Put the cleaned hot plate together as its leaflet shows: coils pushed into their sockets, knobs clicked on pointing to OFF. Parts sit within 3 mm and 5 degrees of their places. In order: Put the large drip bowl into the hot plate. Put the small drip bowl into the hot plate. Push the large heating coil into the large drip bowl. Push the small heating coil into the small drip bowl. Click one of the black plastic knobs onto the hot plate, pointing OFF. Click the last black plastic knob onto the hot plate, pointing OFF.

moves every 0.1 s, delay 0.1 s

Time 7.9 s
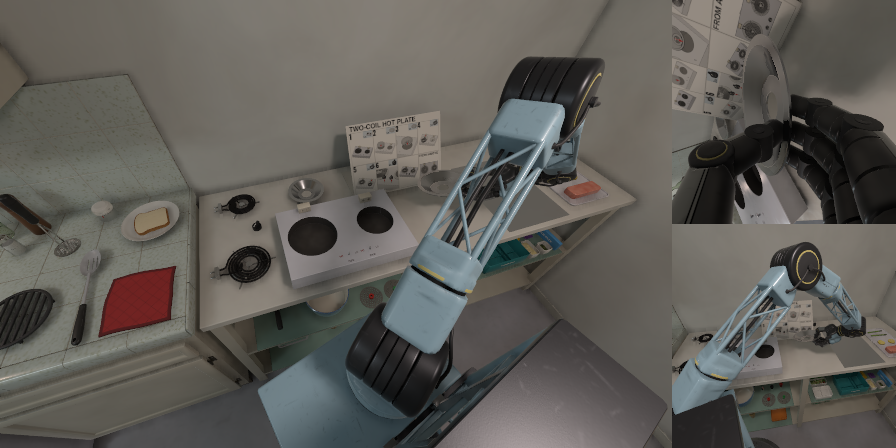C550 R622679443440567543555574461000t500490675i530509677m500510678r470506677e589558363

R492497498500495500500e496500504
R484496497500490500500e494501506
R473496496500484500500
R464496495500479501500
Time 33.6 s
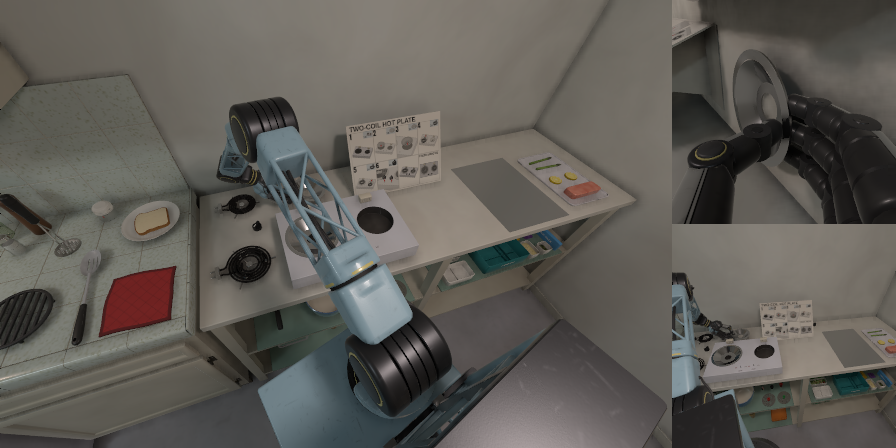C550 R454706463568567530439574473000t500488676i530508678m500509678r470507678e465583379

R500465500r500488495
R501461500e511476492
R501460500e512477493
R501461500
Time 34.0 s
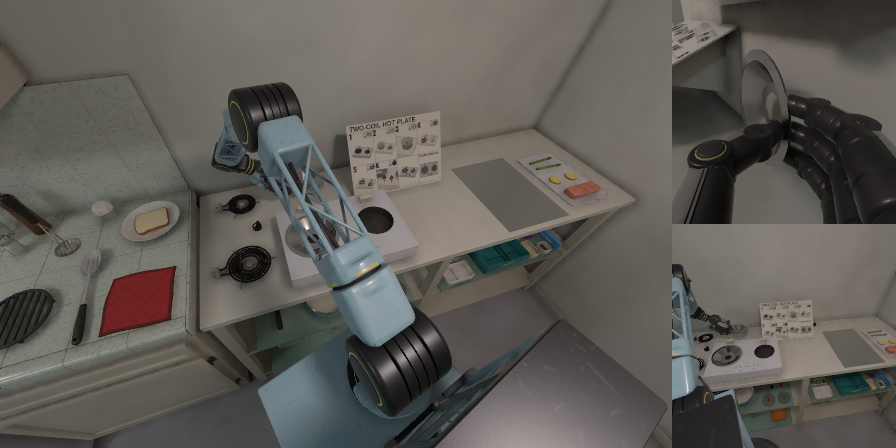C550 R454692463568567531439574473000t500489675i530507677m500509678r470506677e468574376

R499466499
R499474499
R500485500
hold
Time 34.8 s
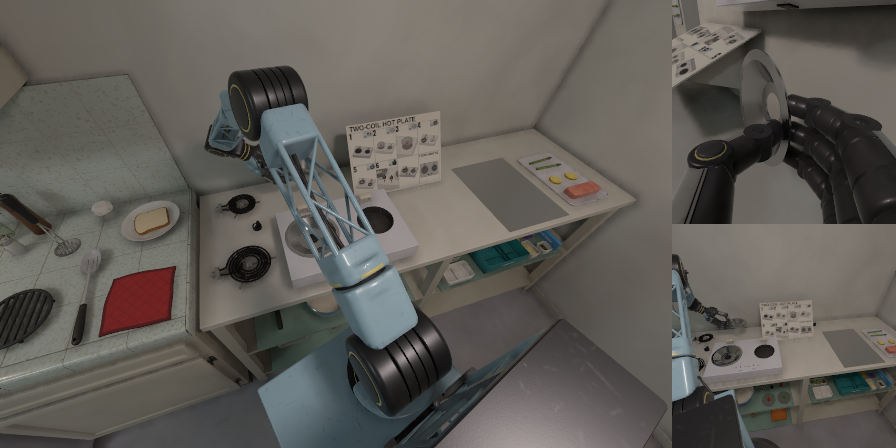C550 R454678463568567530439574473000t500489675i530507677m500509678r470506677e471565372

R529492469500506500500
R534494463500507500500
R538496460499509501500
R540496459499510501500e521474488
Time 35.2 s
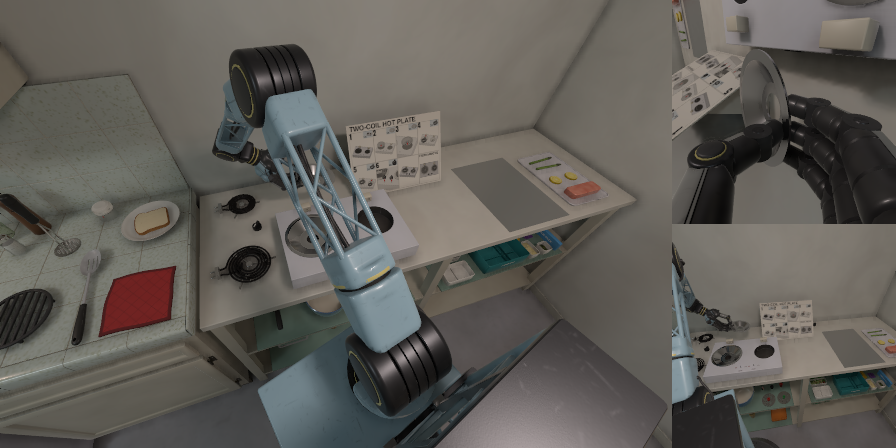C550 R465676452570567526437574478000t500489675i530507677m500509678r470506677e476556367

R542497460499511500500e522476489
R543498461499512500500
R544498463499513501500
R547498466499514501500
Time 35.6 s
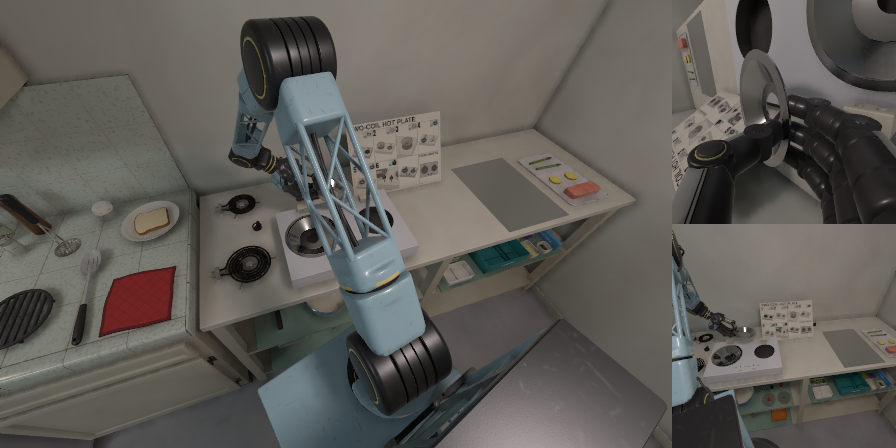C550 R482675435572568515433574487000t500489675i530507677m500509678r470506677e484545362

R550498471499515501500
R552498477499516501500
R551498487499516501500
R549499495499515500500
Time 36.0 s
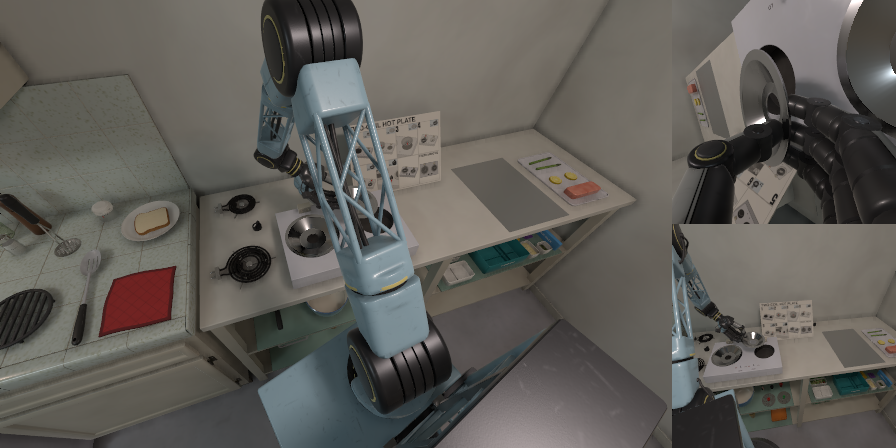C550 R503674422572569501431572501000t500489675i530507677m500509678r470506677e493538358

R539500501499512500500
R527500504500509500500
R514499503
Ri500490496m500486494r500489496
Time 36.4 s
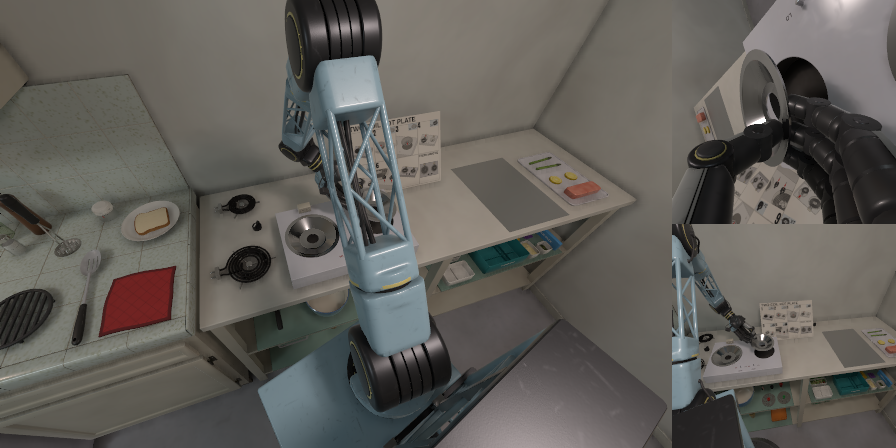C550 R519674422571570487431572513000t500489675i530507677m500509678r470506677e500538361

hold
hold
R501511499e502506507
R502522499e500512513
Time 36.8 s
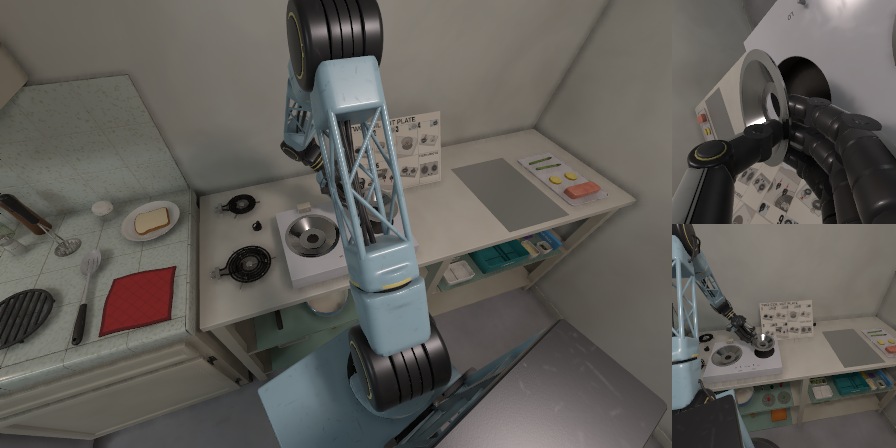C550 R520674422571570487432572514000t500489675i530507677m500509677r470506678e501538361

R502526499499500500500
R501523499
R500519499
R500515500
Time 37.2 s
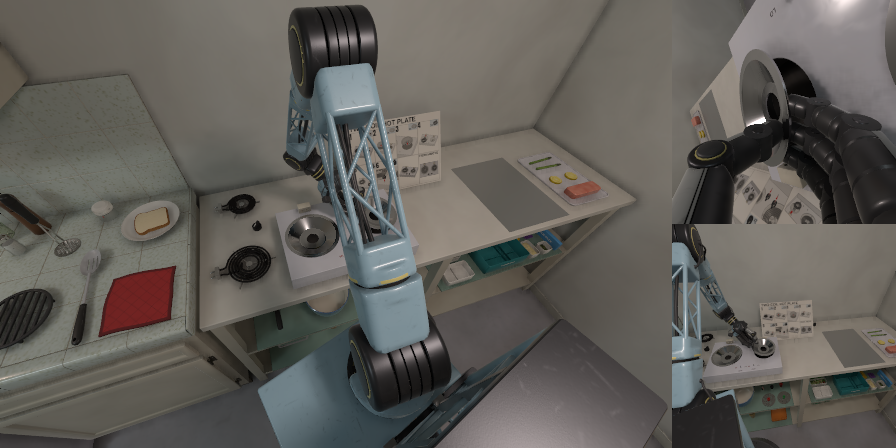C550 R521684421571569486432572513000t500489675i530507677m500509677r470506678e500543367

R498513500
R498511500
R499507500
hold
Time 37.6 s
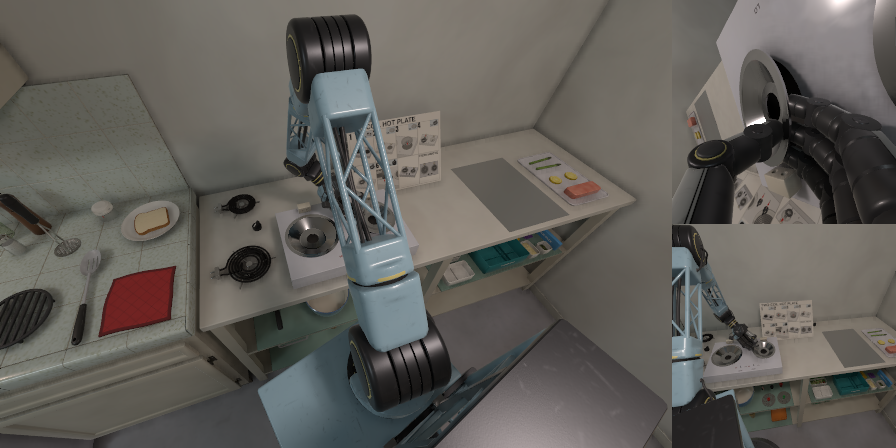C550 R521690421571569486432572513000t500489675i530507677m500509677r470506678e498547370

hold
hold
R500499500t500516492i500492497m500489496r500492496
R500498500t500506498i500497499m500496499r500497499
Rt500499500i500501500m500501500r500501500
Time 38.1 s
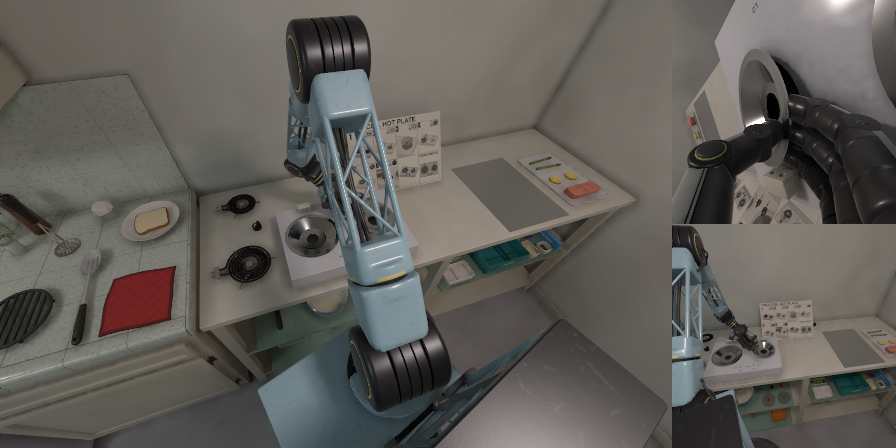C550 R521690421571569486432572513000t500489675i530507677m500509677r470506678e498547370

R500498500
R500497500m500501500r500501500
R498497500t500500499i500501500m500501500
R494498501t500497500i500503500m500503500r500503500
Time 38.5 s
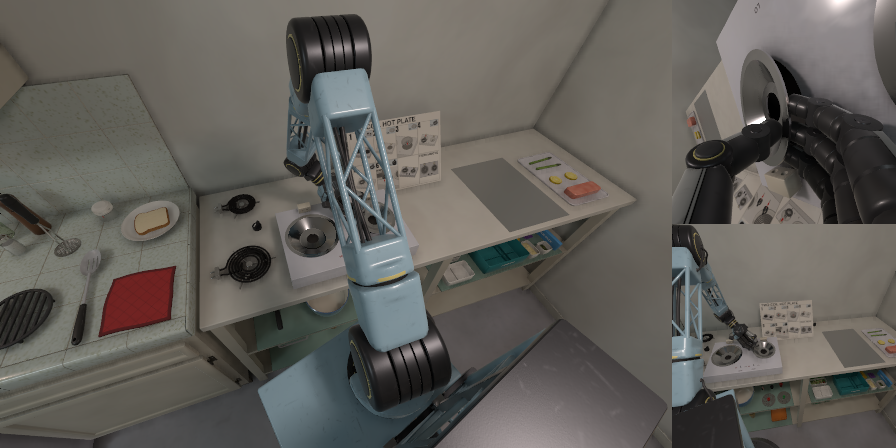C550 R521689421571569486432572513001t500486676i530509678m500511678r470508678e498546369

R490499502t500493500i500509500m500507500r500509500
R489500502t500490500i500509500m500510500r500512500
R489500502t500493500m500506500
R489500502t500497500r500505500
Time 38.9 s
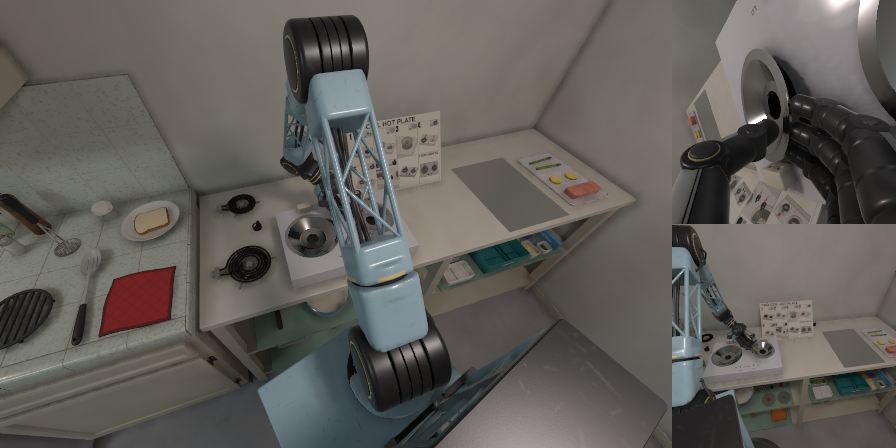C550 R517688422571569486432572513013t500481676i530516678m500517678r470515678e497547369

R490500502
R494500502i500501500
hold
hold
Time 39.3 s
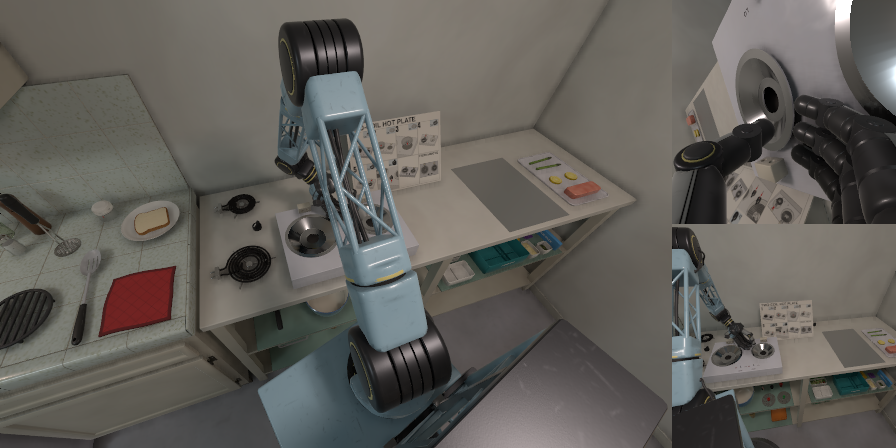C550 R513689423571569486432572513019t500478676i530519678m500520678r470520678e495548370

hold
R504500498
R508500496
R510500496
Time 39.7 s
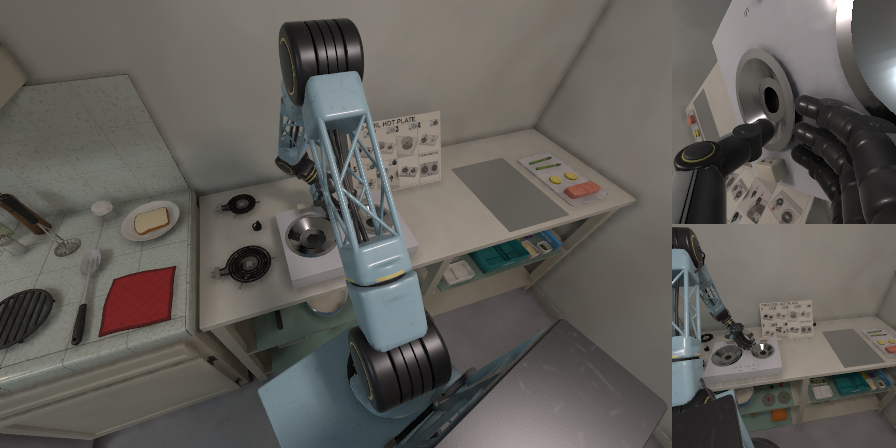C550 R514689422571569486432572513019t500478676i530520678m500520678r470520678e496548370

R509500498
R507501499
R509501498m500498500
hold
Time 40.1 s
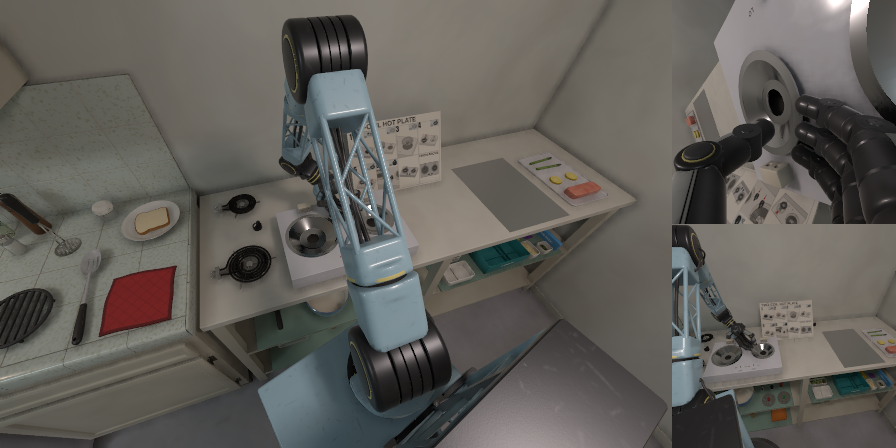C550 R517688422570570487431572513021t500478676i530520678m500522678r470520678e497547369

Rm500496501
Rm500495501
R508503498m500494501
R507503499m500493500
R501502500
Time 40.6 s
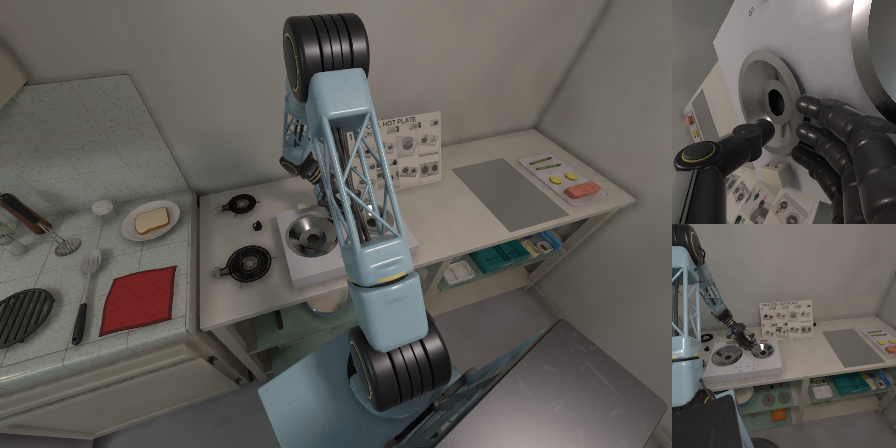C550 R517688422570571487431571513022t500478676i530520678m500523678r470520678e498546369

R495501501m500492500
R492499501
R491495500501500499500m500494499
R496489497506500498500m500498499
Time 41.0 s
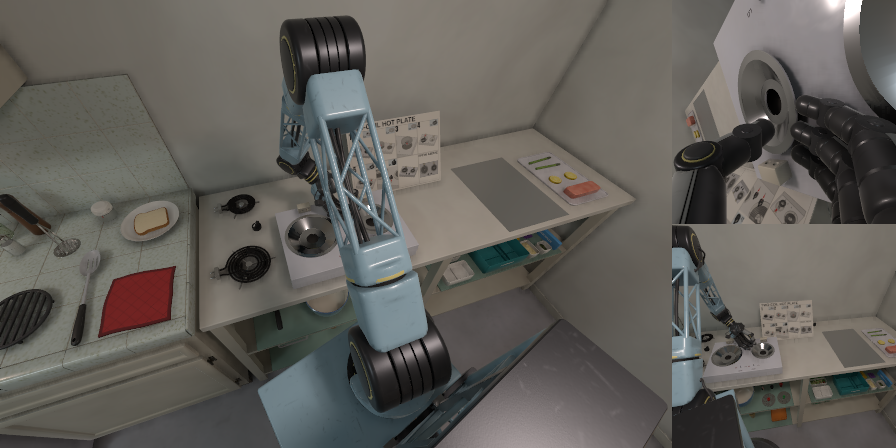C550 R515688422570570486431572513016t500478676i530520678m500517679r470520678e496547369

R503485493511500497500m500503500
R510487490513500497500m500504500
R515492489513500498500m500504500
R516500492508500499500
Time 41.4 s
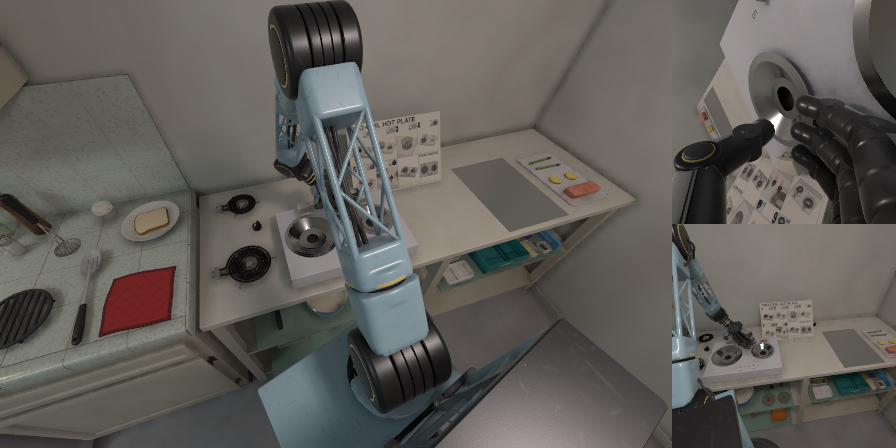C550 R517683420573569497434571524017t500478676i530520678m500518678r470520678e494541362

R513504495
R506508498
R502508499
R500507499
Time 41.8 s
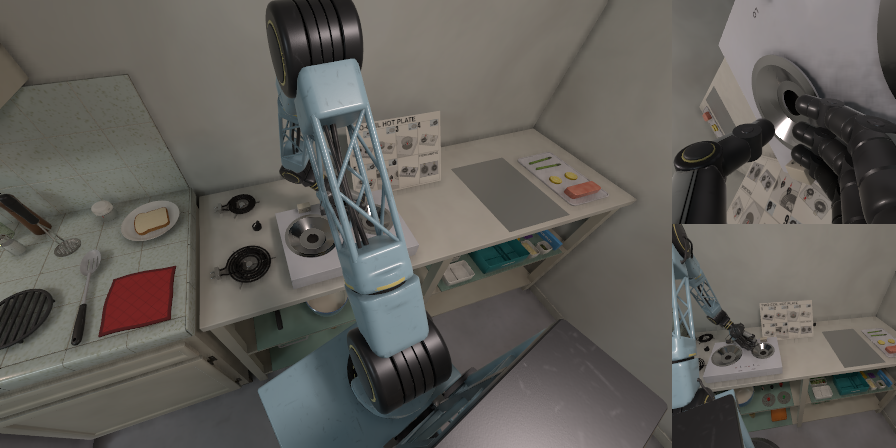C550 R521685418573568500434570528018t500478676i530520678m500519678r470520678e494539360

R500506500
R500504501
hold
R500500500
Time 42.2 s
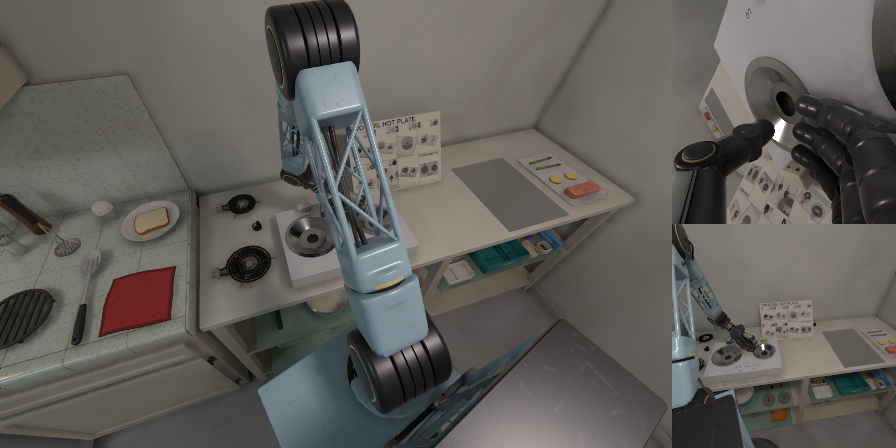C550 R521687418573568500434570528018t500478676i530519678m500519678r470520678e493541361

hold
R500499499
R497493498500498504500
R493487496500495510500t500498500i500502500m500502500r500501500
R489483493500491517500t500495500i500506500m500506500r500505500
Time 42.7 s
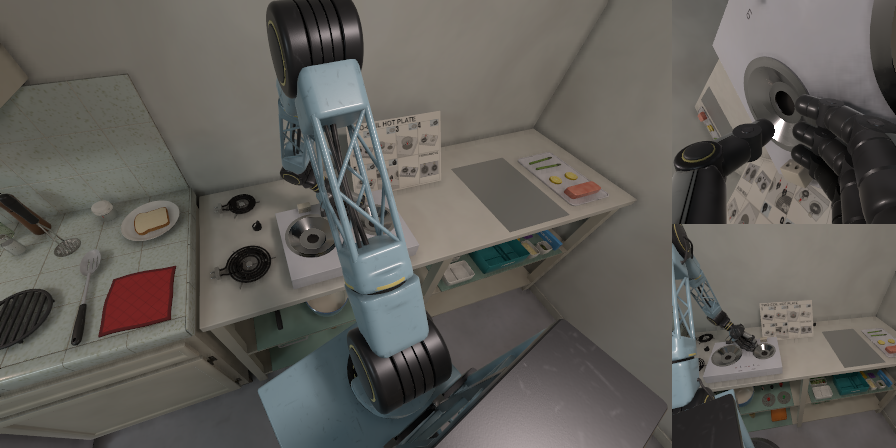C550 R520685417570571502431568526018t500478676i530519678m500519678r470520678e494539360

R484485491499487522500t500491500i500509500m500509500r500508500
R479487489500483526500t500489500i500511500m500511500r500511500
R476488488500480527500t500488500i500511500m500512500r500512500
R477490487501480524500t500488500i500512500m500512500r500512500
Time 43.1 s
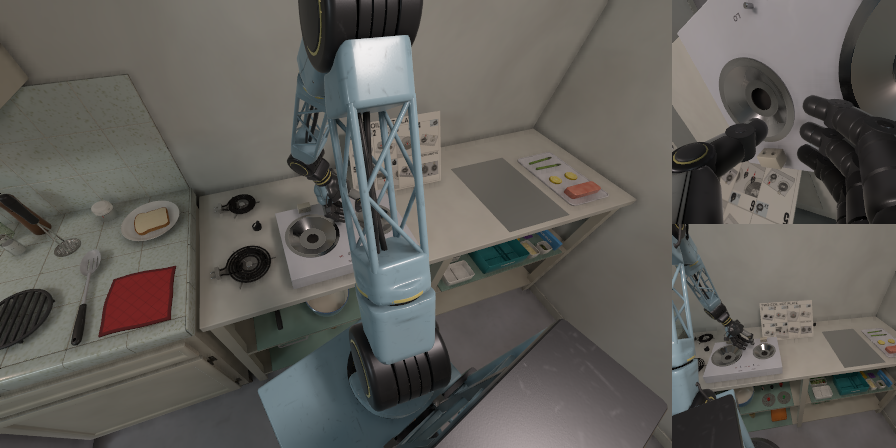C550 R512680413543589513410542509037t500469676i530529678m500529678r470529678e508526346

R478493489502481519500t500488500i500512500m500512500r500512500
R477495490503482517500t500488500i500512500m500512500r500512500
R474496488503480515500t500488500i500512500m500512500r500512500
R470496486504477513500t500487500i500512500m500512500r500512500
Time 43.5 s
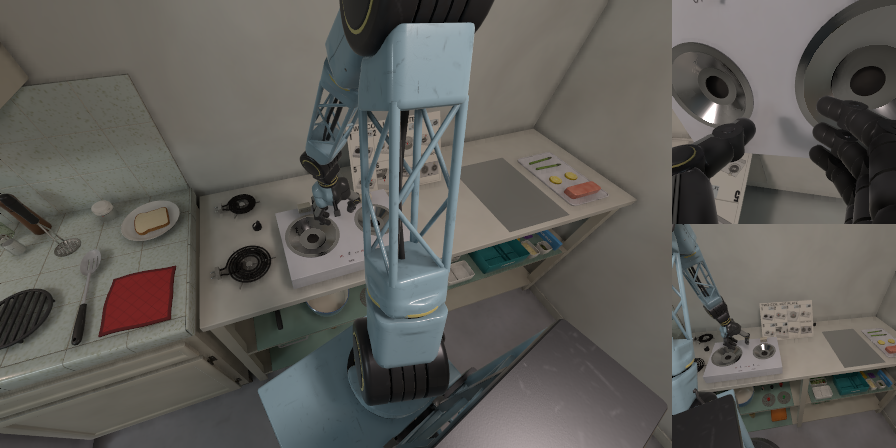C550 R502677409513596523403517483064t500456676i530543678m500543678r470543679e520517332

R466497484504474511500t500487500i500512500m500512500r500512500
R458498481503470506500t500487500i500512500m500511500r500512500
R450500478503466501500t500487500i500511500m500511500r500511500
R444502477503464497500t500487500i500511500m500511500r500511500
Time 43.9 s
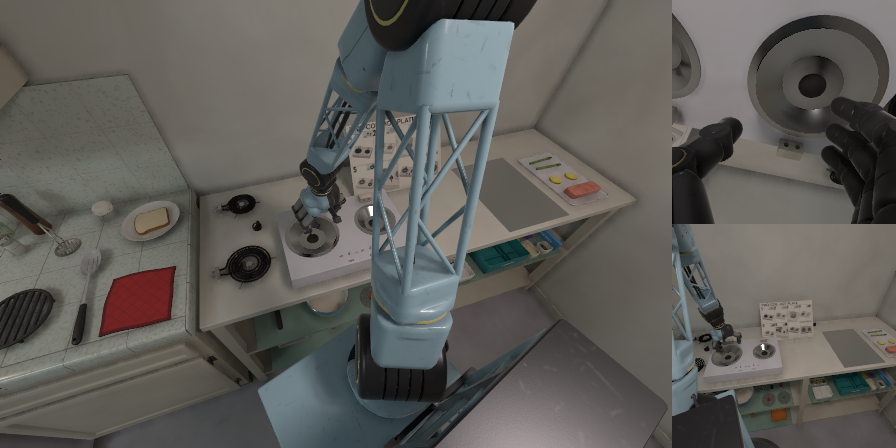C550 R485676402492596528416509447092t500442676i530557678m500557678r470557679e525515326

R442504476503463495500t500488500i500511500m500512500r500511500
R443505476502464493500t500487500i500512500m500512500r500512500
R444507476501464492500t500488500i500512500m500512500r500512500
R444510477498464490500t500492500i500512500m500511500r500512499e485513527
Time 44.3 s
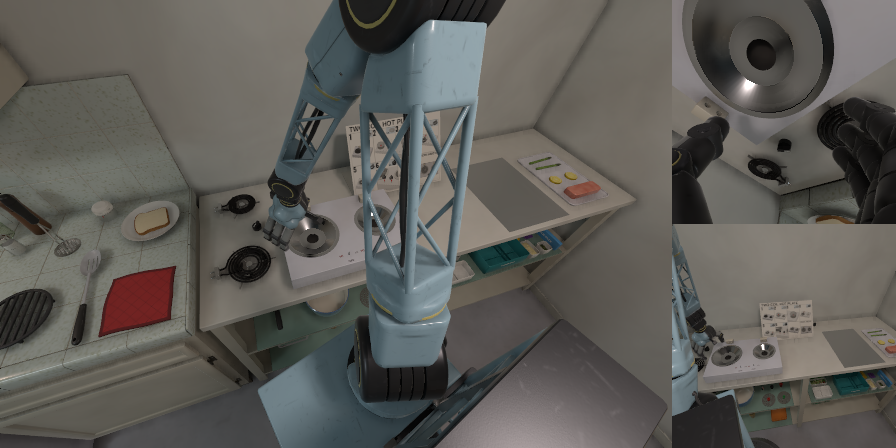C550 R462678391486596526456517412121t500427676i530571679m500571679r470571679e521515328

R444512479495465488500t500490500i500511500m500511500r500511499
R445516480492466487500t500490500i500510500m500510500r500511499e477525545
R448520481491468488500t500486499i500510499m500510499r500507500e467528543
R456524483491473491500i500506500r500507500e468530540
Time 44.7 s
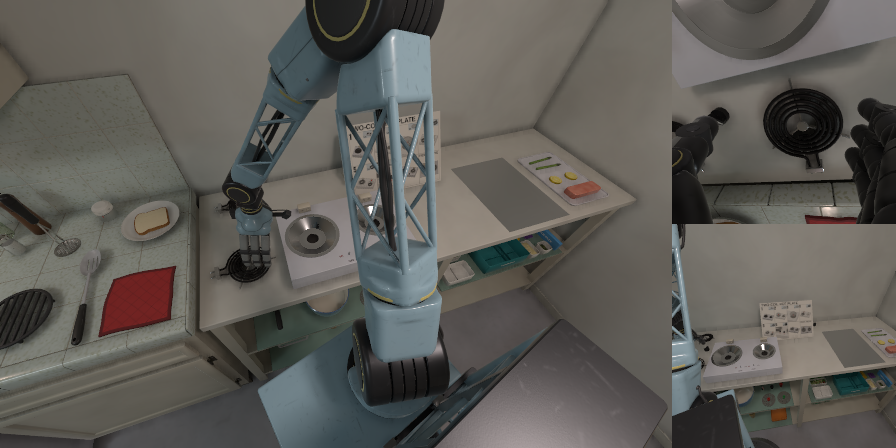C550 R439684382494599512508513401147t500416676i530586678m500586678r470586678e512523343

R466526486491478494500i500503500m500503500e475532538
R479525492494486497500t500498500r500502500e483527531
R488522496497492499500e488520521
R496514498e494511511
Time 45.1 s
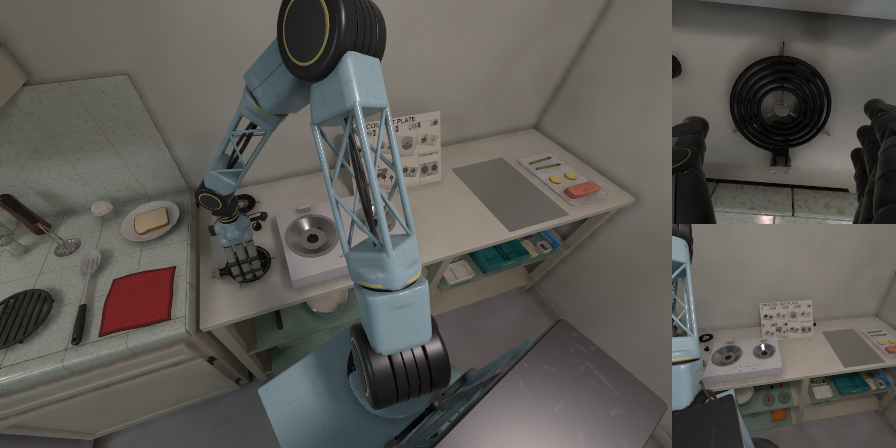C550 R427694376501600501536500407152t500407676i530591678m500590678r470591678e501536358

R499506499e498504503
R500500500500500501500e500499500
Re501499500
hold
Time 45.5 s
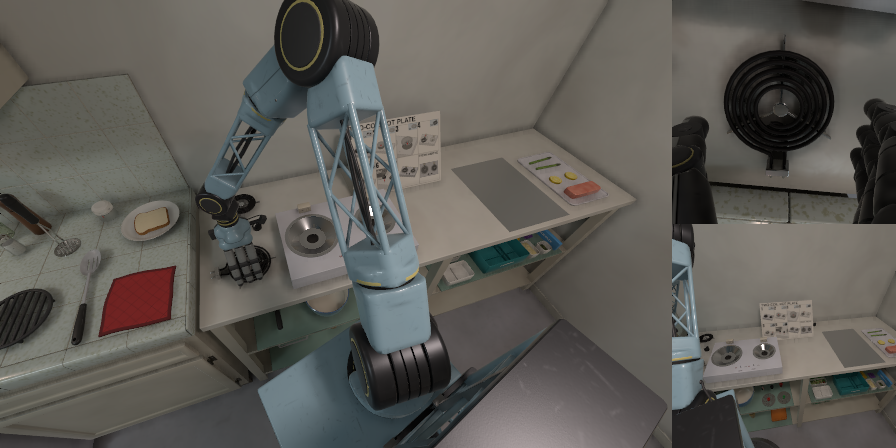C550 R426697376500600500538500408152t500407676i530590678m500590678r470591678e499539361

R501501500
R501509502
R501521504500501500500
R500525504
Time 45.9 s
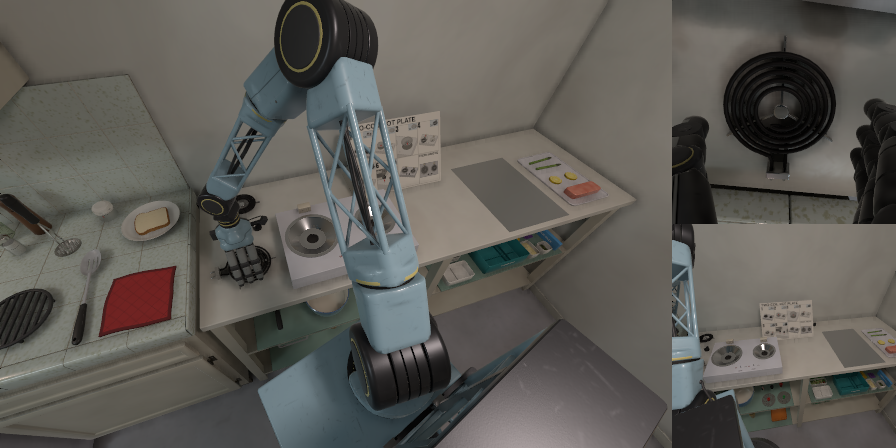C550 R426699377500600500538500407152t500407676i530590678m500590678r470591678e499539362

R500522503
R500517501
R501516500
R501511500
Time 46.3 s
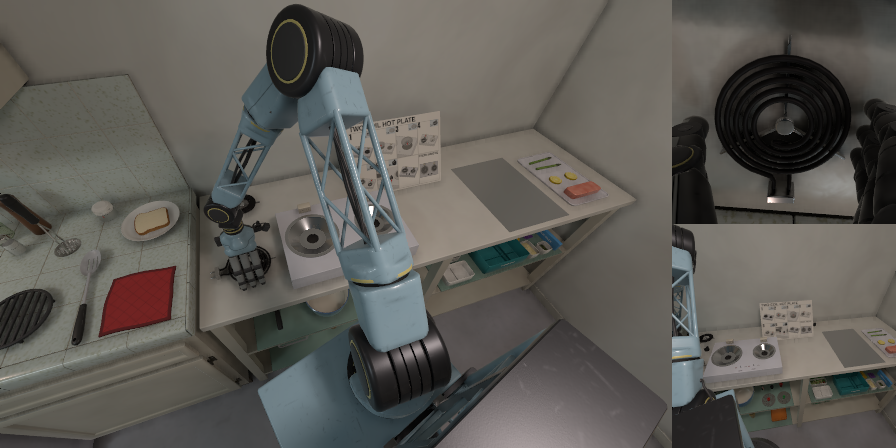C550 R426707378500600500537500407152t500407676i530590678m500590678r470591678e494545366

hold
R500500500
hold
Rt500501500i500499500m500499500r500499500
Rt500505500i500495500m500496500r500495500
Rt500508500i500492500m500492500r500492500
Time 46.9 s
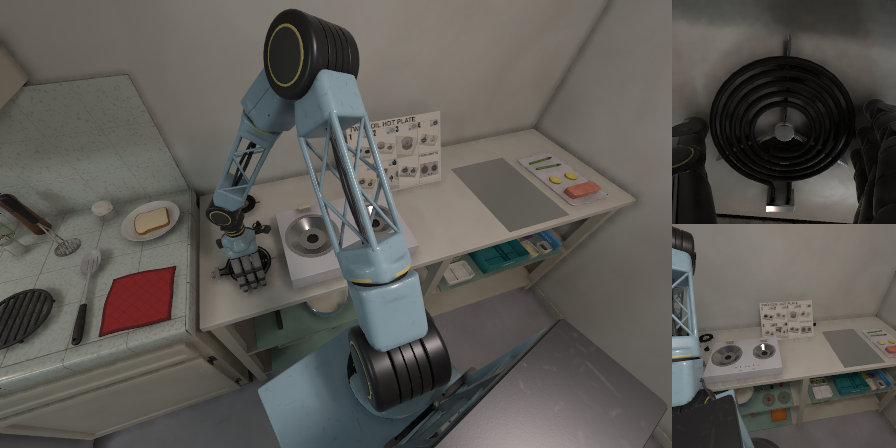C550 R426710378500600500537500407152t500407676i530590678m500590678r470590678e492546367

Rt500508500i500490500m500501500r500490500
Rt500502501i500501500m500498501r500501500
Rt500512505i500498502m500491504r500497502
Rt500522507i500493503m500483505r500491504
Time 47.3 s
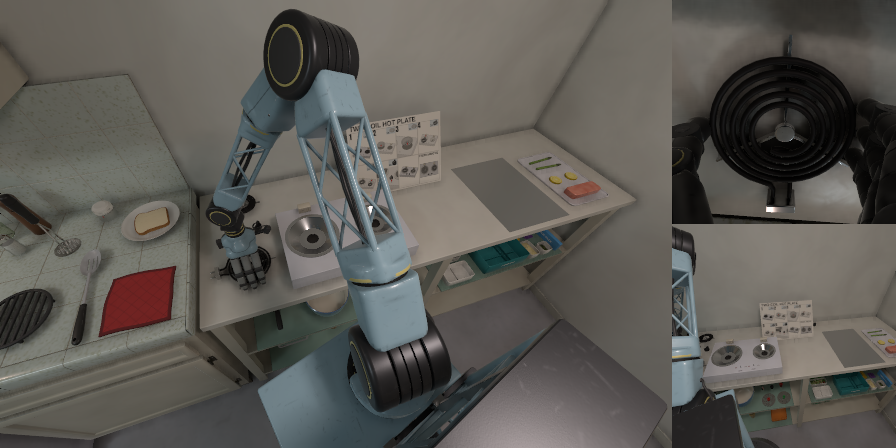C550 R426710378500600500537500407152t500411675i530584678m500590677r470584678e492546367

Rt500527507i500488504m500482505r500487504
R500500499m500482505
R500490500t500527506i500489503m500481505r500487503
R500477500
